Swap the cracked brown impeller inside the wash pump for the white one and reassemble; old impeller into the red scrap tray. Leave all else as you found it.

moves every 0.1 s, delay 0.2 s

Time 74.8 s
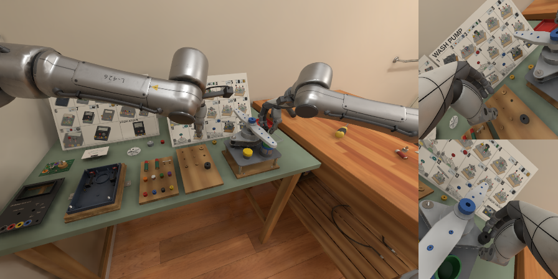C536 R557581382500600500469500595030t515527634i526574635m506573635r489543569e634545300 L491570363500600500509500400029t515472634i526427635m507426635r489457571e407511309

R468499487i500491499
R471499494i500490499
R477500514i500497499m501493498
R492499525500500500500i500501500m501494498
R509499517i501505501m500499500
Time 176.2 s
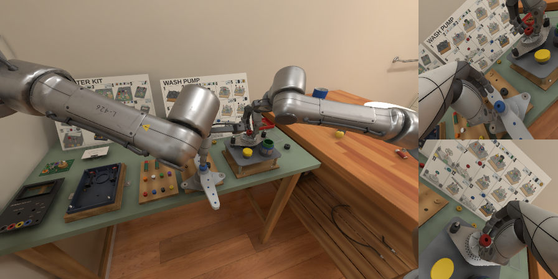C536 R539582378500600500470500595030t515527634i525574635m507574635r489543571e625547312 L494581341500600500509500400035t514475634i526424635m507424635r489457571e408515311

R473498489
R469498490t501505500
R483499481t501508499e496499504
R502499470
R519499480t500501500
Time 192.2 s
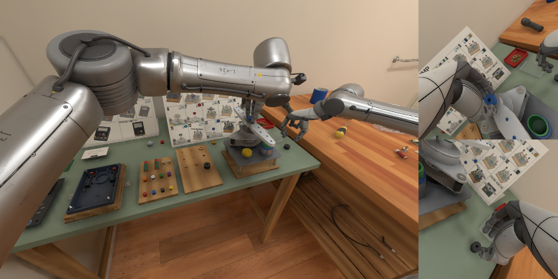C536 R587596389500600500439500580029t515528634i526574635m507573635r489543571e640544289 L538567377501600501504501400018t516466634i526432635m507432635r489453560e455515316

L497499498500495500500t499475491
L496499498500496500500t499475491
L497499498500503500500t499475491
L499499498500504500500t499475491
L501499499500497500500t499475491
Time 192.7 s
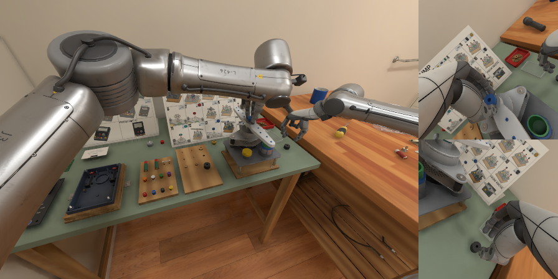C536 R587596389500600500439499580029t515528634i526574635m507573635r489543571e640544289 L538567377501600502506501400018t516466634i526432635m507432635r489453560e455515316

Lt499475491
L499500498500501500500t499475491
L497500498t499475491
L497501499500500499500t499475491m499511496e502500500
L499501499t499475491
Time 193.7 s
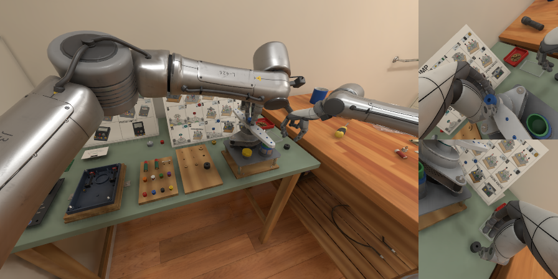C536 R587596389500600500439500580029t515528634i526574635m507573635r489543571e640544289 L538569377501600501505501400017t516466634i526432635m507432635r489453560e455515316

Lt499475491
R499505499 Lt499487496i499507498m500506498
R499515498 Lt500501500i500501500m500501500
R499522498 Li500499500m500499500
R499523499e499508503
R499520499t500503500i500498500m500497500 Lt500499500i500499500m500499500
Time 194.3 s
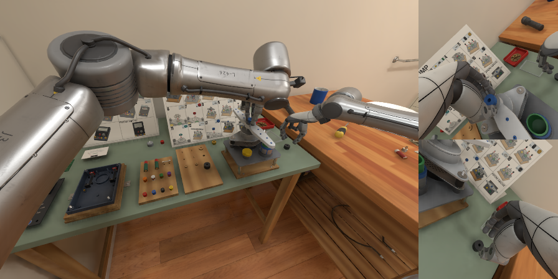C536 R587601389500600500439500580029t515528634i526574635m507573635r489543571e640545289 L538569377501600501505501400020t516468634i527432635m507432635r489453560e455515316

R499514499t501504500i500496500m500495500 Lt500501500i500499500m500499500
R499508498 Lt499504500i500495500m500495500
R499503498t501503500i500496500m500495500 Lt499508500i499492500m500491500r500502505
Rt500503500i500496500m500495500 Lt499506500i499494500m500493500
R500499499m499500500 Li499498500m500497500r500501506
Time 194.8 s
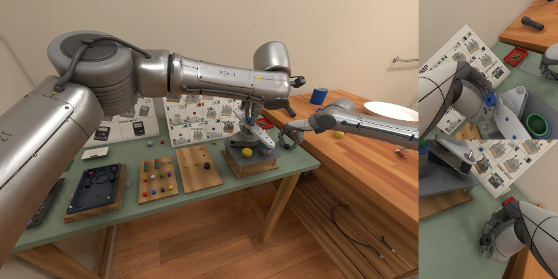C536 R587609389500600500439500580021t515532634i526570635m507569635r489543571e640548290 L538569377501600501505501400027t515471634i527428635m507428635r489453560e455515316

Rt500498500i500496500 L498493498r500501506
Ri500496500 L496481497m500501500r500501505
R499492499t500505499i500499500m500496499 L484476491r500501504
R499479499500499500500t501513497i499497499m500493498r500500497 L466481482
R498463499500498499500t501511498i499498499 L451490476500499500500e450487498
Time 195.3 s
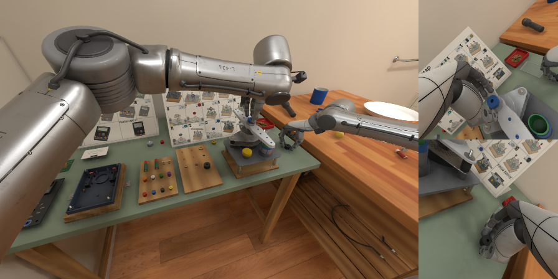C536 R587609389500600500439500580020t515531634i526565635m506568635r489543571e640548289 L537564376501600501505501400036t514476634i526424635m507423635r489456570e454514315

R498450499500495499500t501511497i499496498r500500497 L445496473e447489496
R498445498500493500500t501512497i499495498m500493497r500500497 L446499473499499501500t500497500i500503500m500503500e448492493
R497443498500491500500t501514496i499494498m500492497r500500497 L448501473498499501500i500501500m500501500e450495491
R487449497500491500500t501516495i499493498m500491496r500500497 L452509475498498501500t501490498i500504499m500505498r500500498
R471458494500490500500t501518494i499492497m500490496r500501497 L457522477t500499500i500501500m500501500r500501500
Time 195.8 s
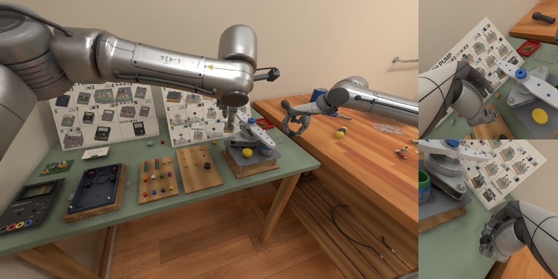C536 R587588388500600500434500575016t516534634i525565635m506567635r489543566e640542290 L514561365501600502506502400033t515474634i526425635m506425635r489456571e430507313

R457473492499490500500t501519494m500489496r500501497 L468538483t500497500i500502500m500502500
R450487490499490500500t501519494r500501497 L482549491498499500500t500491498i499505499m500505499r500500498
R451497490500491500500t501519493m499489495r500501498 L494552497t500499500i500501500m500501500r500499500e499528511
R456501490500493500500t501519493 L499548498499499501500t499504501i500498501m500498501
R464502491500495501500t501519493r500502499 L500539498r500500502
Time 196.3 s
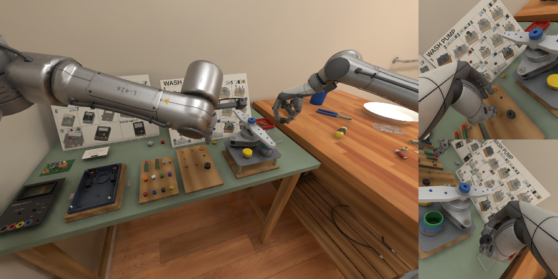C536 R569573385500600500422500562015t516535634i526564634m507567635r489545562e636540297 L498577357501600500508500400019t516465633i525430634m506430634r489457570e412514312

R473505493500497501500t501518494 L499529498t499504501
R482505495t501518494 L499519498
R491502497500499500500t501518494 L499509498
Rt501518494
Rt501518494
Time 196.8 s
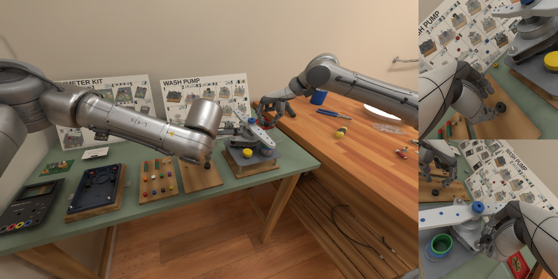C536 R555576382500600500418500557014t516535634i526565634m506566635r489547560e632543303 L498594357500600500509500400029t515472634i525427636m506427635r489457571e413524316

R500499499t500518494
R500501499t500518494
R499504500t500518494
R499506500t500518494
R499506499t500518494
R500504498t500518494
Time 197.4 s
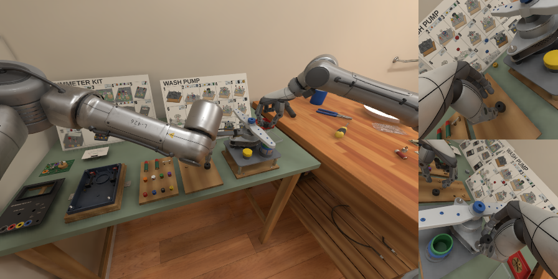C536 R555577383500600500417500556014t516535634i526565634m506566635r489547560e631543303 L498594357500600500509500400029t515472634i525427636m507427635r489457571e413525316

R500503498t500518494e500500500
R499503499t500518494e499499501
R499503499t500518494
R499503499500513500500t500518494
R500501499500534500500t500519494
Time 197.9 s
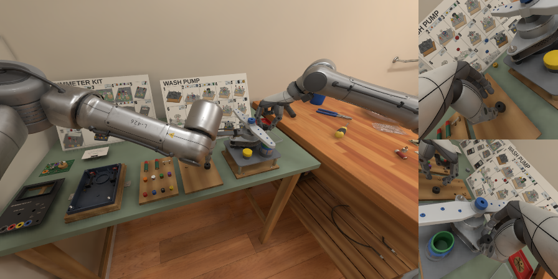C536 R555579383500600500417500556014t516535634i526564634m506566635r489547560e632543303 L498594357500600500509500400029t515472634i525427636m507427635r489457571e413525316

R500500499500551499500t500519494m500491496
R499500499501557499500t500518494
R499499500501546500500t500518494
R499499500501524501500t500519494
Rt500519494
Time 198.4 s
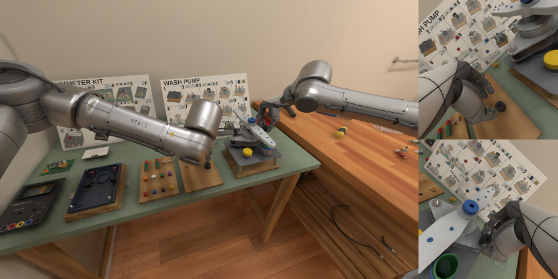C536 R555580383501600499465501594014t516535634i526565634m506565634r489547560e632543303 L498594357500600500509500400029t515472634i525427636m507427635r489457571e413525316

Rt500519494i498493498
Rt500519494
Rt500510497i499496499m500496498
Rt500501500i500500499m500499500
Rt500499500i500501500m500501500
hold
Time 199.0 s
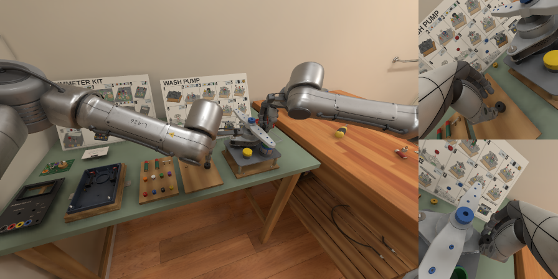C536 R555580383500600500486500599014t516534634i526564635m506565634r489547560e631543305 L498594357500600500509500400029t515472634i525427636m507427635r489457571e413525316

R500500499500495499500t500500499i500501500m500501500
R500500499500487499500i500501500m500502500
R503500505500485500500t499497500i500505500m500505500
R510501516t499496500i500505500
R506501515i500503500
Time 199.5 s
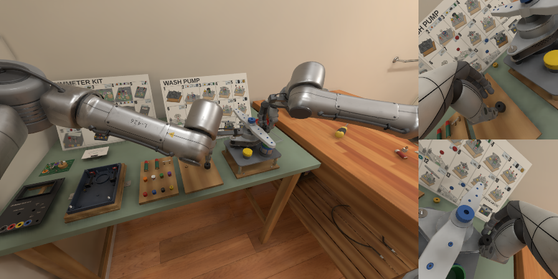C536 R555580383501600500478500597019t515531634i526566634m506567634r489547560e631543304 L498594357500600500509500400029t515472634i525427636m507427635r489457571e413525316

R491500501
R477498491t500501500r500499501
R469498491
R475498487t501508499
R492499474t502511499
